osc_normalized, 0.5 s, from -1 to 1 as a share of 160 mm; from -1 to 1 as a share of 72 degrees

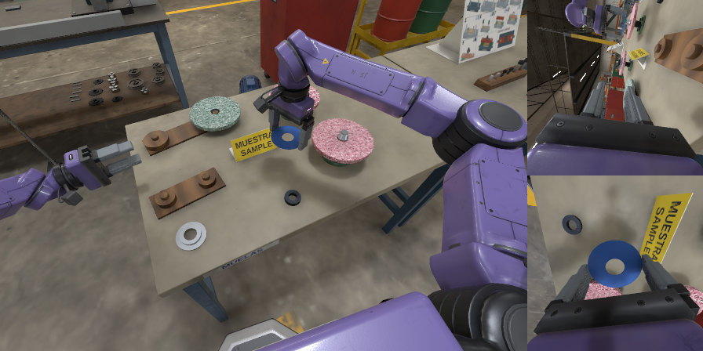R 559 -224 130, 0 0 -100, 88 48 0, 91. L 605 173 135, 25 -97 0, 0 0 -100, 36. Base. Head -17 52. Camera 122 -22 570, 58 -18 -79, -29 -96 0

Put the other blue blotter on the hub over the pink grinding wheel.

[-0.017, -0.709, -0.003, 0.002, -0.001, -0.006, -0.83, 0.000, 0.000, 0.000, 0.000, 0.000, 0.000, 0.24, 0.000, 0.000, 0.000, 0.000, 0.000]
